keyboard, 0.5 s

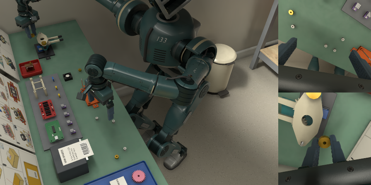R -549 920 1303, -1 100 0, -56 0 -83, 23. L -130 848 737, 0 100 0, -66 0 75, 110. Base. Camera 1839, 1 72 69, 100 -2 0

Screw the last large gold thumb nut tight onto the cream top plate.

R> d27 r13 w39 q35 x11
